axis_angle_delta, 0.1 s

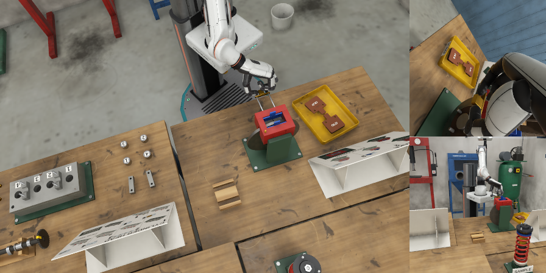R 479 -118 258, 40 -19 -90, 43 90 0, 13, tips 24 41 154, 25 90 157, 9 62 105, -14 57 94, -30 55 84. Camera 1025 -675 1440, -42 19 -89, 63 76 -14

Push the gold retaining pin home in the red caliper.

position: 0.0 0.0 -0.4; rotation: -0.54 -0.84 0.01 0.3; gripper: 0.9; thumb: 0.0 0.2 0.0; index: 0.1 -0.5 0.0; middle: 0.0 0.0 0.0; ring: 0.0 0.1 -0.1; little: 0.0 0.0 0.0
